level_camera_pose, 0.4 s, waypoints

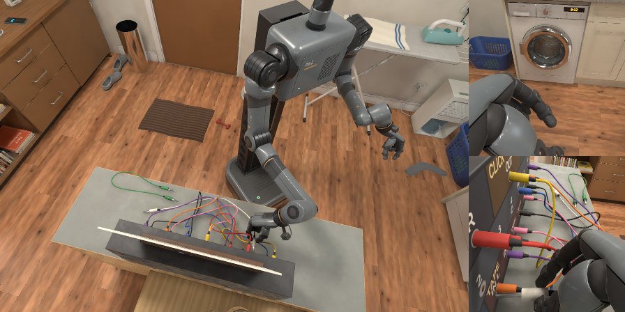R 123 964 233, -14 89 -43, -87 10 49, 0, tips 15 35 123, 25 59 124, 6 45 64, -14 43 57. L 727 909 580, -1 83 -56, -97 -14 -19, 12, tips 17 -27 123, 25 -66 125, 6 -44 75, -13 -40 67. Base. Camera 1076, 4 85 52, 100 -5 0
R531741308486589457413510549000t500500500i500500500m500500500r500500500 L682727395499583444403486481012t500500500i500500500m500500500r500500500 B500500500

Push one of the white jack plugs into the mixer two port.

R531741307482588456417511555000t502506498i500494498 Lt500501500m500500499
